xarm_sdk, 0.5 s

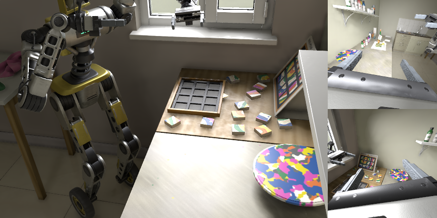R 430 -43 533, 65 76 -7, 74 -60 31, 110. L 413 303 420, 65 -75 -13, -76 -64 -10, 110. Base. Camera 1391 -717 946, -62 55 -56, 69 73 -6
right.set_servo_cartesian([430.1, -42.7, 532.5, 102.5, -71.3, 127.5])
right.set_gripper_position(850)
left.set_servo_cartesian([412.8, 302.9, 419.6, -141.6, -80.5, -87.7])
left.set_gripper_position(850)
base.move(0.0, 0.0, 0.0)

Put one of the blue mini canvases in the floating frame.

right.set_servo_cartesian([431.9, -44.6, 532.0, 102.6, -71.4, 127.5])
left.set_servo_cartesian([415.6, 301.4, 419.3, -142.0, -80.4, -87.3])
base.move(94.1, -11.7, -14.8)
